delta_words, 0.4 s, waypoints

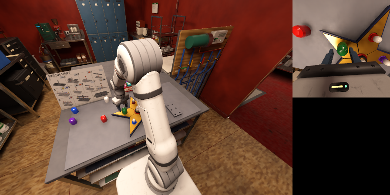R -176 561 492, -1 100 0, 67 0 74, 51. Base. Camera 1529, 0 68 74, 100 0 0

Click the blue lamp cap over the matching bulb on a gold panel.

R left 80 up 30 away 10 tipaway 1 ccw 6 tipleft 2 open 3 B500500500
